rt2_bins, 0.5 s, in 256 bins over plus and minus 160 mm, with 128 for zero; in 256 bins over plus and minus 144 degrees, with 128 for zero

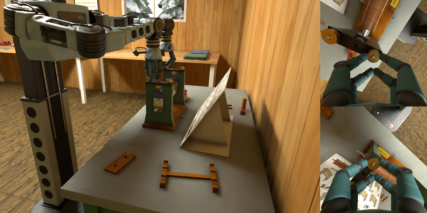R 465 61 243, 0 0 -100, -62 78 0, 20, tips 18 -18 131, 19 18 131, -19 8 127, -19 -3 127. L 441 367 242, 0 0 -100, -90 -44 0, 20, tips 19 18 130, 19 -19 130, -19 -5 127, -19 6 127. Base. Camera 778 -890 481, -26 90 -36, 96 28 1

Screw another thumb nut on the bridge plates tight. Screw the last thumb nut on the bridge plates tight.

0 130 120 128 128 128 99 243 128 128 128 128 128 128 128 128 128 128 128 128 137 128 128 128 128 99 243 128 128 128 128 128 128 128 128 128 128 128 128 128 128 128
